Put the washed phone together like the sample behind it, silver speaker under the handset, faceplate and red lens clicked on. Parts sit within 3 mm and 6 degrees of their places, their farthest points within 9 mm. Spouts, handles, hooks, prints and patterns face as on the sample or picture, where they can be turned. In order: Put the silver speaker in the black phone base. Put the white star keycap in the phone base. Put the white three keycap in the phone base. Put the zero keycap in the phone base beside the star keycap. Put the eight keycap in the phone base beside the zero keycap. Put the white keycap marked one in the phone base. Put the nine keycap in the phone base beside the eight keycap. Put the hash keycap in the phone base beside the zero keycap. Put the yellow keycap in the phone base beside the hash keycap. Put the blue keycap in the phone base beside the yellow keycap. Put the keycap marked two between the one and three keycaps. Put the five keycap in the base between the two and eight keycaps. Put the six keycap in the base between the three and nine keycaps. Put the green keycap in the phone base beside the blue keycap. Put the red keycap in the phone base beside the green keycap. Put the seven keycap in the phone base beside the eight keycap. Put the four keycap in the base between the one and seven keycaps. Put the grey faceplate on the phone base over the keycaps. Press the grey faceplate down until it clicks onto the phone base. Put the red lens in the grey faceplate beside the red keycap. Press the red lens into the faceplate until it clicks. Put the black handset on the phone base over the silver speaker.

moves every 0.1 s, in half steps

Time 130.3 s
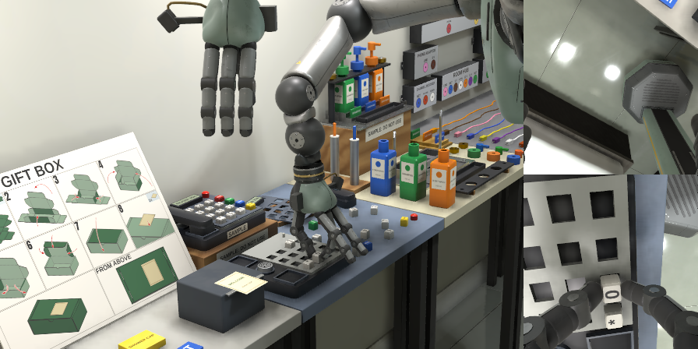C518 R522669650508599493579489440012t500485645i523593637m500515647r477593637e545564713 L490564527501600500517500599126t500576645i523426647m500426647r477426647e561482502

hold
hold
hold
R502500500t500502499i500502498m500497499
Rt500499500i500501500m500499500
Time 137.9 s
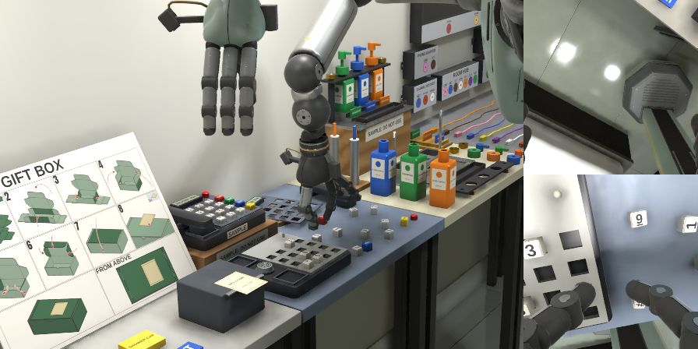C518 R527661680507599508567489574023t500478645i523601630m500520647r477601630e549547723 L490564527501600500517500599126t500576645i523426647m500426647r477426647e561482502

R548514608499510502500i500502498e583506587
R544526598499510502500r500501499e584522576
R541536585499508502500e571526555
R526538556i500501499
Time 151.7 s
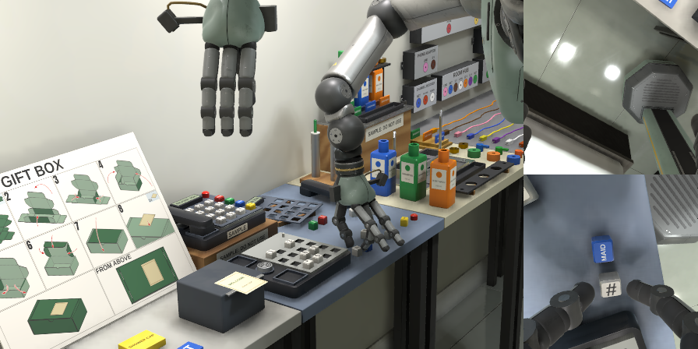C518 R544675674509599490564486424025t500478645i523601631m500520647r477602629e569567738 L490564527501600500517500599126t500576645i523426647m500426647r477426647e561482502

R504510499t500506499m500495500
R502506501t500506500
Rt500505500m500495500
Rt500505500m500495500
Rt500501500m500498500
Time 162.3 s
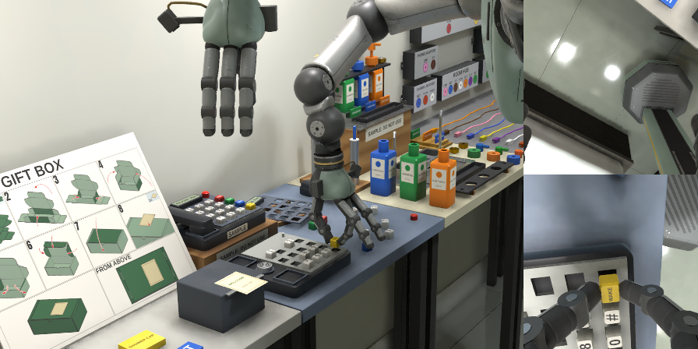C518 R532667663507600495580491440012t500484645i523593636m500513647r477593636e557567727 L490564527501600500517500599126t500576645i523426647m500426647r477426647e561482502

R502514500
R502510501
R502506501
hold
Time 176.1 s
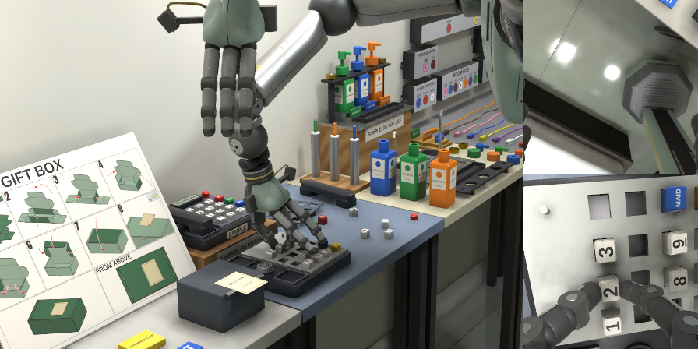C518 R503669663524597507578486439012t500484645i523592637m500513647r477598634e535557694 L490564527501600500517499599126t500576645i523426647m500426647r477426647e561482502

R502502501t500499500m500499500
Rm500501500
hold
Rt500498500m500501499
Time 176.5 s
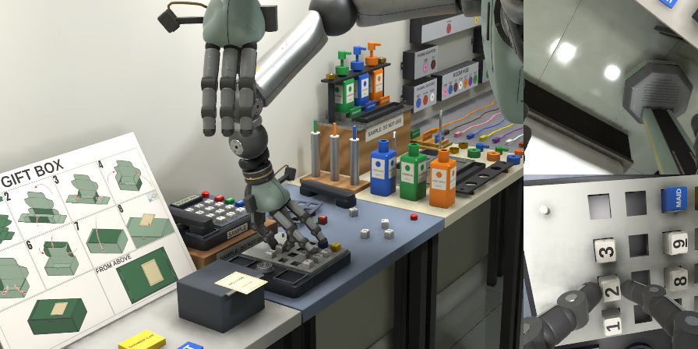C518 R503669663524597507578486439014t500484645i523592637m500516648r477598634e535557694 L490564527501600500517500599126t500576645i523426647m500426647r477426647e561482502

R503498503t500497500
R508484508499496502500t500494500m500504499
R515468521499492502500t500495501m500502500
R537462553497478503500t500495500i500504498m500505500r500502498
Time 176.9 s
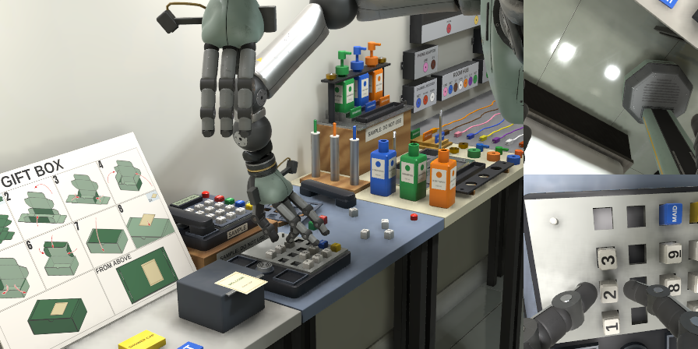C518 R505665666522597508581486443021t500479645i523593637m500518647r477598634e536554698 L490564527501600500517499599126t500576645i523426647m500426647r477426647e561482502

R559468584495464505500t500498500i500507495m500503500r500503497
R569478601493456506500i500507495r500504496e554456604
R572486604493454506500i500505496r500504496
R569494601493456504500r500503498
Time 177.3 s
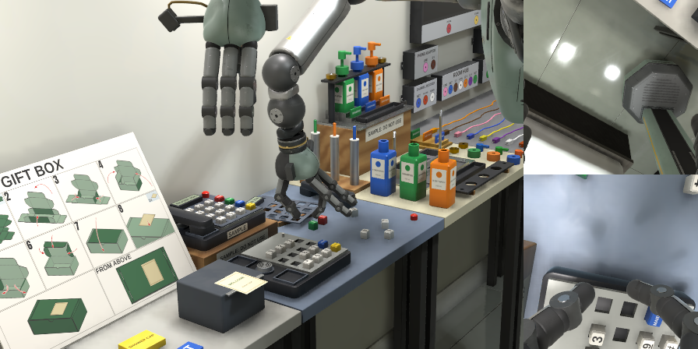C518 R518661685516598509594488469025t500478645i523599633m500521647r477597634e547545721 L490564527501600500517500599126t500576645i523426647m500426647r477426647e561482502

R569498601493456504500i500504497e589502598 Le493502504
R569502601493456504500r500504496e605520596 Le493502504
R572506604492456502500r500504496e611514586
R570510603492456502500e611514570
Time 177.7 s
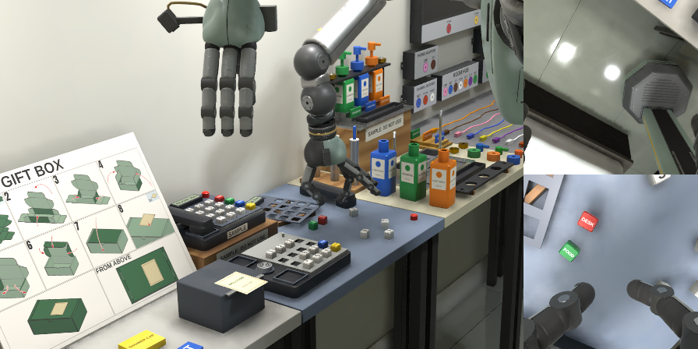C518 R534662710510599507599490507025t500478645i523602630m500521647r477601630e569546742 L490564527501600500517500599126t500576645i523426647m500426647r477426647e561483502

R567514601492456502500
R564524594492458500500e599514542
R556532581494464499500e581520528
R538532555496476501500
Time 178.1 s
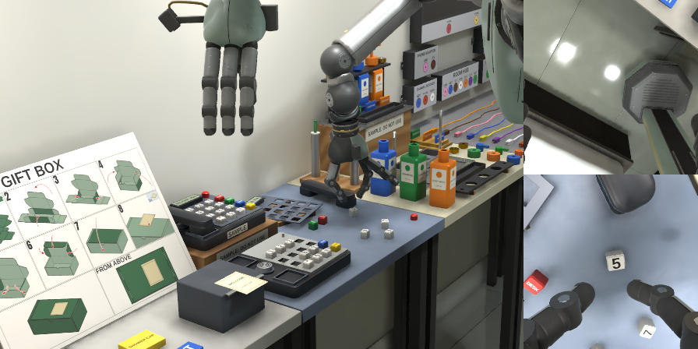C518 R547668729508600504593491535025t500478645i523602629m500521647r477603629e592550752 L490564527501600500517500599126t500576645i523426647m500426647r477426647e561482502

R518528524498488500500
R506516507
hold
R501498498
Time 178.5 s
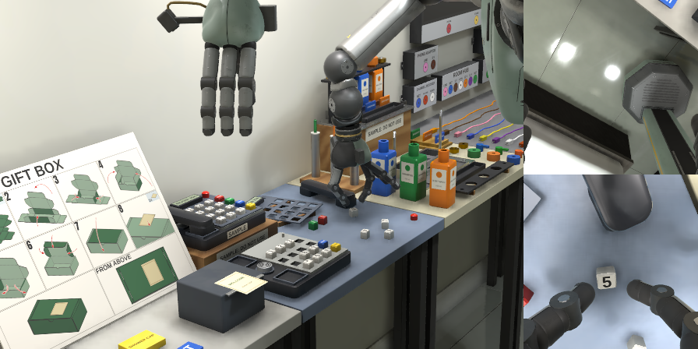C518 R548671731508600503592491538025t500478645i523602629m500521647r477603629e594551753 L490564527501600500517500599126t500576645i523426647m500426647r477426647e561482502

hold
hold
hold
hold
R501498498
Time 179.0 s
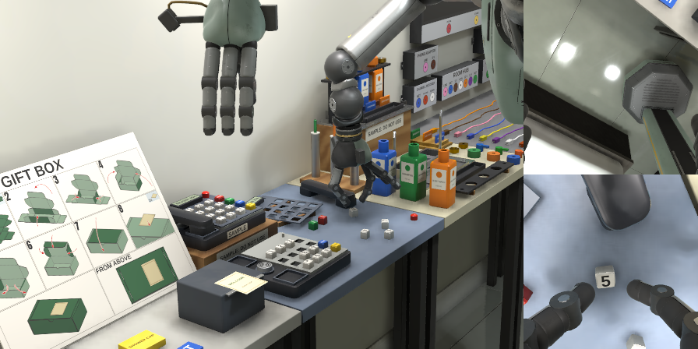C518 R548671731508600503592491538025t500478645i523602629m500521647r477603629e594551753 L490564527501600500517500599126t500576645i523426647m500426647r477426647e561482502

hold
hold
hold
R500512498
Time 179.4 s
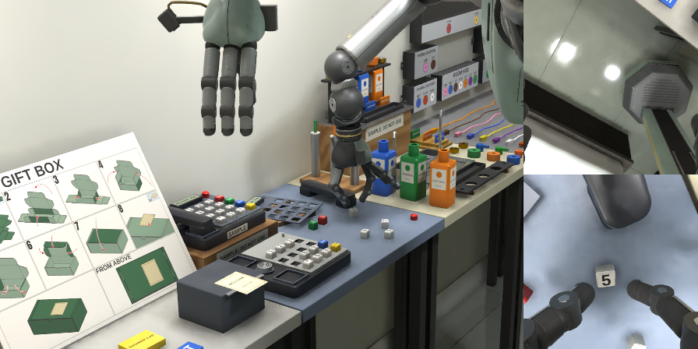C518 R548671731508600503592491538025t500478645i523602629m500521647r477603629e594551753 L490564527501600500517500599126t500576645i523426647m500426647r477426647e561482502

R498524499500498500500
R500522498
R500516498t500501500m500498500
R502510500t500505500m500495500
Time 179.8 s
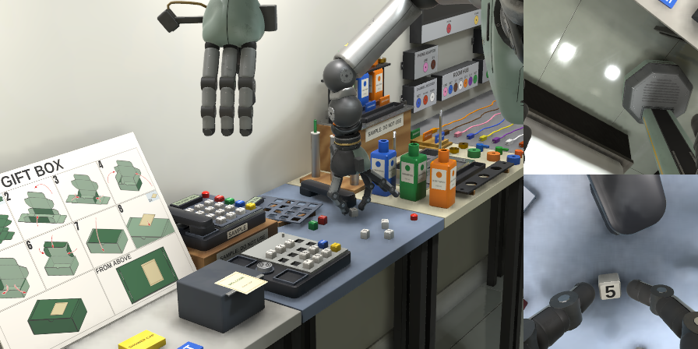C518 R548676731508600503592491539025t500478645i523602629m500521647r477603629e591553752 L490564527501600500517500599126t500576645i523426647m500426647r477426647e561482502

R502504500m500495500
Rm500495500
Rt500505500m500494500
Rt500505500m500494500
R501496498t500502499i500499501m500496498r500499501
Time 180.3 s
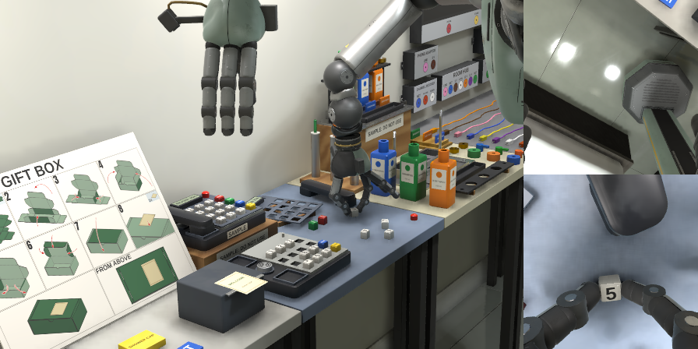C518 R548677731508600503592491539015t500483645i523602629m500515648r477603629e591553751 L490564527501600500517500599126t500576645i523426647m500426647r477426647e561482502

R499480494i500496504m500496498r500496503
R494464483500498500500i500495504r500496504
R476454450500490500500r500495504
R458454418500482500500i500497502r500495504
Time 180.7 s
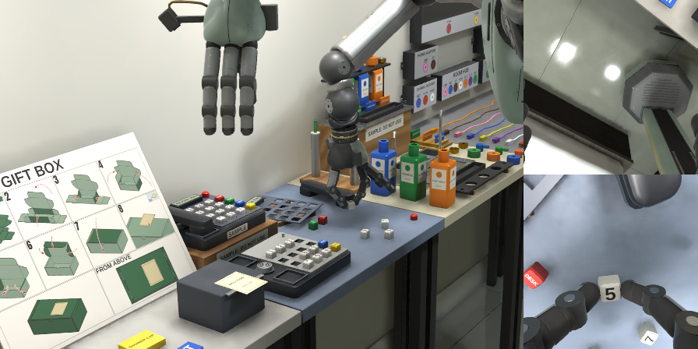C518 R544669723507600503589492544015t500482645i523597633m500515647r477598633e590551751 L491564527501600500517500599126t500576645i523426647m500426647r477426647e561482502

R447464400500478500500i500496503e416492467
R446476394500478500500i500496503r500496503
R445482392500478500500
R448486393500478500500
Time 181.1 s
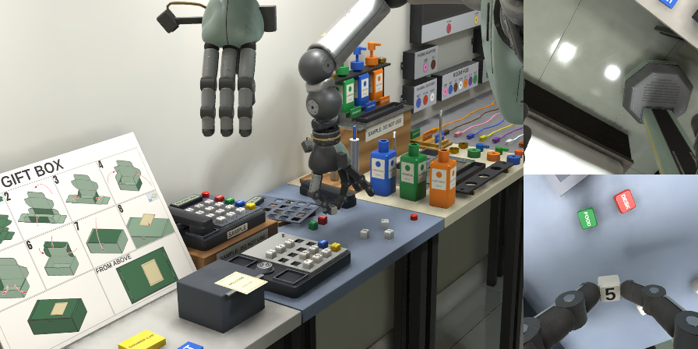C518 R533664703507600505582492556015t500482645i523594636m500515647r477594636e572551743 L490564527501600500517500599126t500576645i523426647m500426647r477426647e561482502

R445490392500478500500
R446492394500478500500e410502423
R446494394500478500500
R446496394500478500500
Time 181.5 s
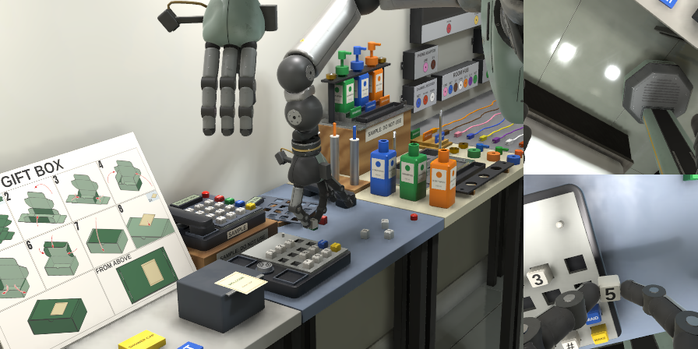C518 R520663677506600506570491571015t500482645i523593636m500515647r477593637e552552726 L490564527501600500517500599126t500576645i523426647m500426647r477426647e561482502

R449502397500480500500
R454504410498482500500
R468506434499486502500
R483506463500492502500
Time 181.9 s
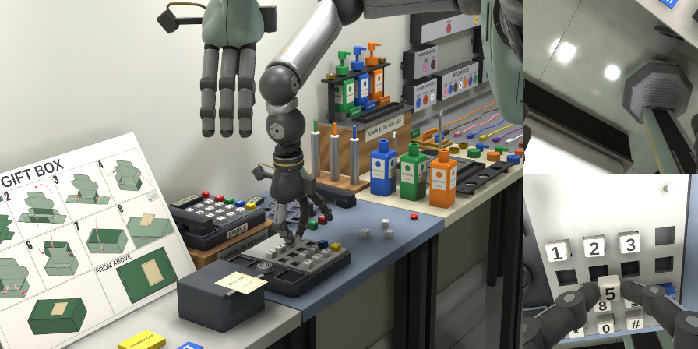C518 R511664660505600507561491579015t500482645i523593636m500515647r477593637e541554709 L490564527501600500517499599126t500576645i523426647m500426647r477426647e561482502

R494504485500496500500
R500502498
hold
hold
hold
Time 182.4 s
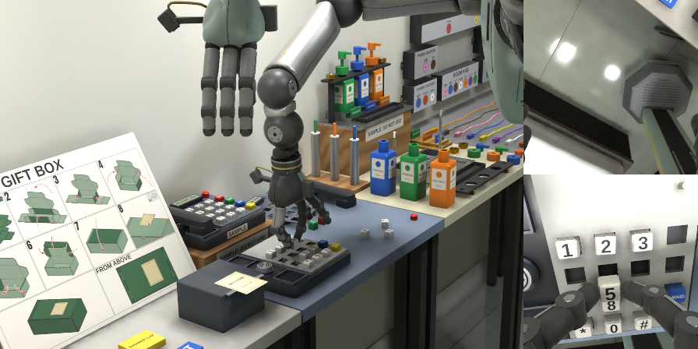C518 R510665658506600507560491579015t500482645i523593636m500515647r477593637e539555706 L490564527501600500517500599126t500576645i523426647m500426647r477426647e561482502

hold
hold
R503498503
hold
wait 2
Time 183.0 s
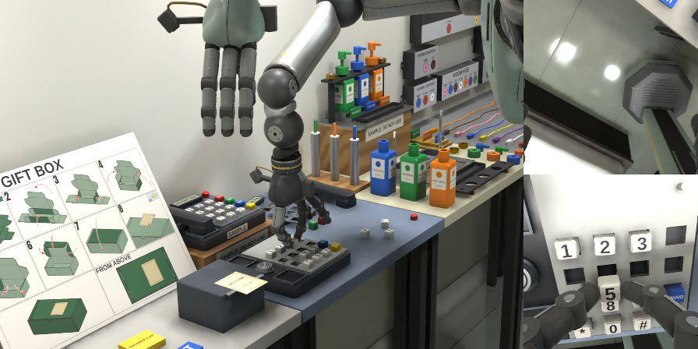C518 R510665659505600507560491579015t500482645i523593636m500515647r477593637e540555707 L490564527501600500517500599126t500576645i523426647m500426647r477426647e561482502

R500508502498498500500
R501518504
R501520504
R500516502
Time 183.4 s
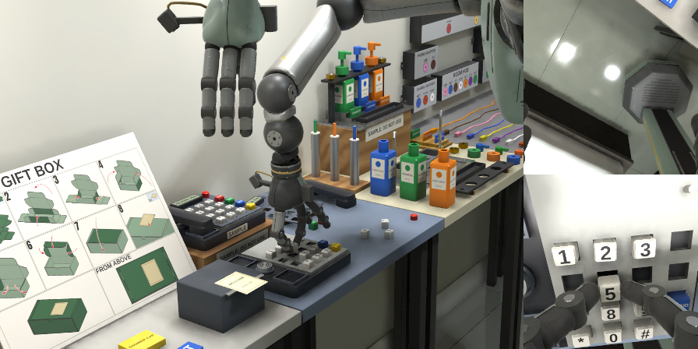C518 R510668659505600506559492580015t500482645i523593636m500515647r477593637e540557707 L490564527501600500517500599126t500576645i523426647m500426647r477426647e561482502

R502510501
R502506501
hold
R502500501
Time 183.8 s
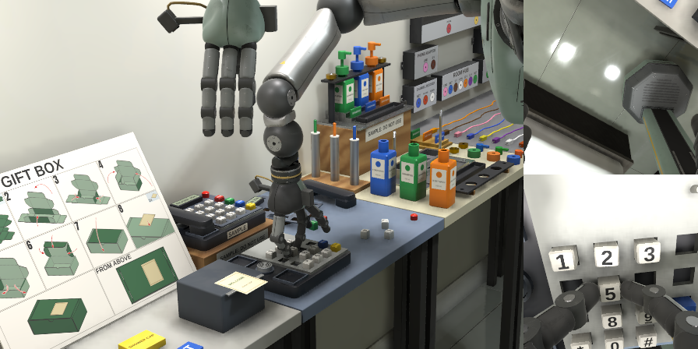C518 R510670659505600506559492580015t500482645i523593636m500515647r477593637e540558706 L490564527501600500517500599126t500576645i523426647m500426647r477426647e561482502

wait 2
R502500501t500501500m500498499
Rt500499500m500499500
R502500501m500501500
Rm500501500
Rt500498500m500501500
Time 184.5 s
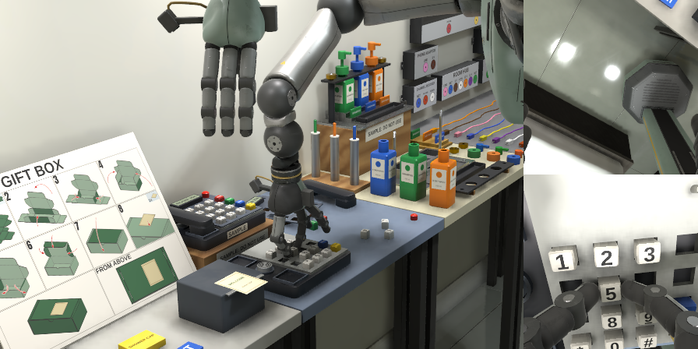C518 R510670659505600506559492580016t500482644i523593636m500516647r477593637e540558706 L490564527501600500517500599126t500576645i523426647m500426647r477426647e561482502

R502496501m500501500
R505480503t500496500m500502499
R513460509t500498500i500502499r500502499
R544446531502502500500t500497500i500505496m500504500r500505496
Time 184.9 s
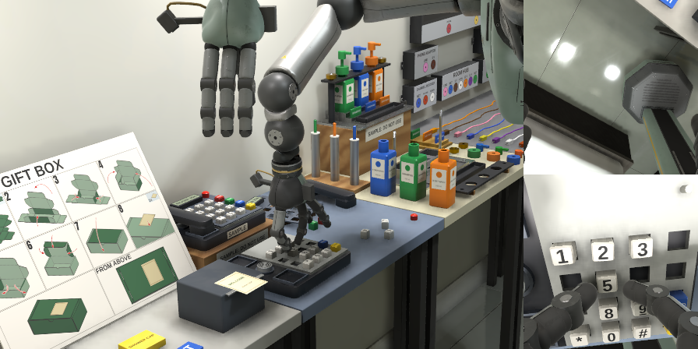C518 R511666660505600506559492580020t500479645i523594636m500518646r477594636e540555708 L490564527501600500517499599126t500576645i523426647m500426647r477426647e561482502

R578446551501504498500t500499500i500506495m500503500r500507495
R598462565501504498500i500506495r500506495e550470581
R607478571501504498500i500505496r500505496e558480579
R607494571503504497500e563492575
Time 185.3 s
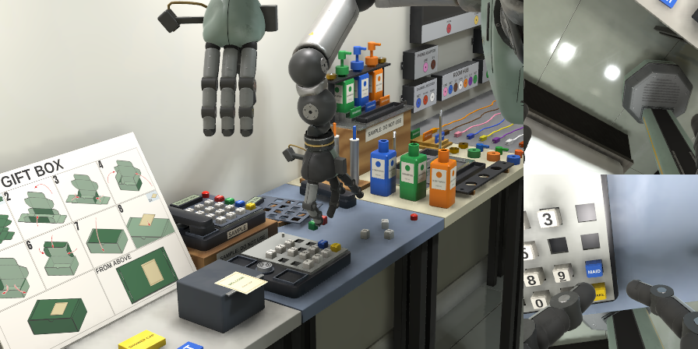C518 R530657673506600508562490578024t500478645i523601631m500520646r477601631e551549725 L490564527501600500517499599126t500576645i523426647m500426647r477426647e561482502

R607504571503504497500r500502498e568498570
R605514569503504497500i500501499
R603524568503504497500
R595540562501504498500r500503497
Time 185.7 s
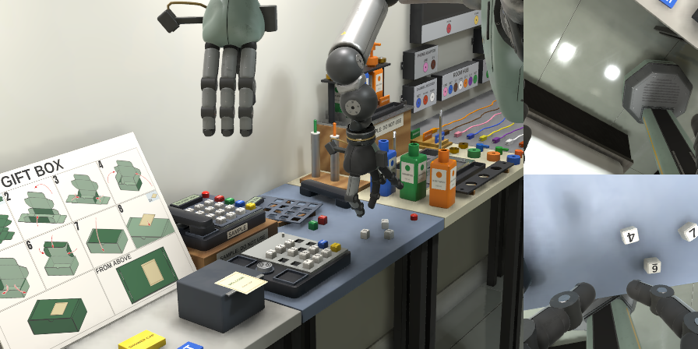C518 R553660688508599510564487576024t500478645i523602629m500520646r477600632e567550740 L490564527501600500517499599126t500576645i523426647m500426647r477426647e561482502

R578552551502504500500
R549550532
R519538512
R505520503
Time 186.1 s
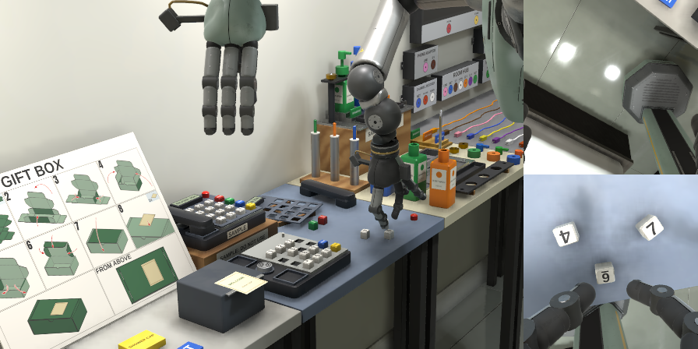C518 R564670696509599510565487574024t500478645i523603629m500521646r477601631e577556745 L491564527501600500517500599126t500576645i523426647m500426647r477426647e561482502

Rr500503497
hold
R502498500
hold
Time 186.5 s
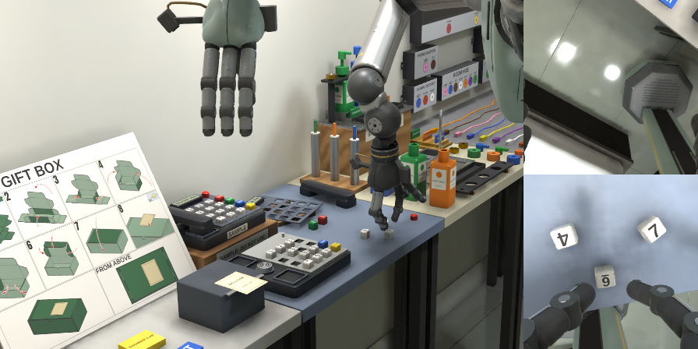C518 R564671696509599510565487575024t500478645i523603629m500521646r477601631e577556745 L490564527501600500517500599126t500576645i523426647m500426647r477426647e561482502

hold
hold
R500500498
hold
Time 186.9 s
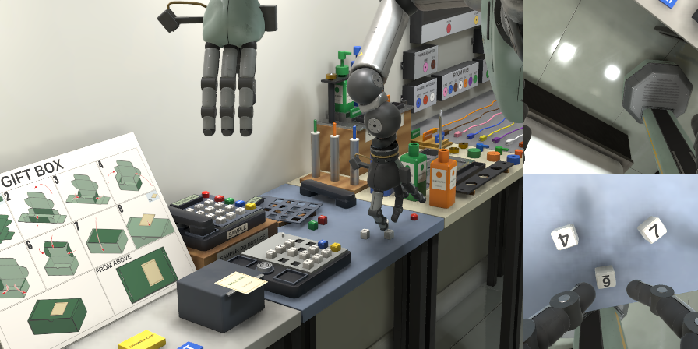C518 R564671696509599510565487574024t500478645i523603629m500521646r477601631e577556745 L490564527501600500517500599126t500576645i523426647m500426647r477426647e561482502

hold
hold
R504510499500496500500
R503522497500494500500
R502522500
